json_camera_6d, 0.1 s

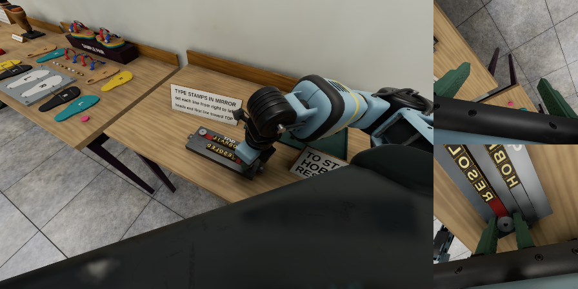R 98 55 443, -1 55 83, 72 -57 39, 25. L -363 -41 180, 0 56 83, -95 25 -17, 110. Base. Head -17 56. Camera 439, 0 -56 -83
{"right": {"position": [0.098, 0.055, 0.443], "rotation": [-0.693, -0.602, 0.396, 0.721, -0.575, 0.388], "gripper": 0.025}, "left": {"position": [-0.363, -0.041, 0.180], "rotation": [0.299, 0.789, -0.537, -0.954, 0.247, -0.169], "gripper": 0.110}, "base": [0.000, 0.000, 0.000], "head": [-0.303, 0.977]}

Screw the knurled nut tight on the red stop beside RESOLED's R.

{"right": {"position": [0.097, 0.056, 0.442], "rotation": [-0.267, -0.802, 0.534, 0.964, -0.215, 0.160], "gripper": 0.000}, "left": {"position": [-0.363, -0.041, 0.180], "rotation": [0.299, 0.789, -0.536, -0.954, 0.247, -0.169], "gripper": 0.110}, "base": [0.000, 0.000, -0.001], "head": [-0.304, 0.976]}
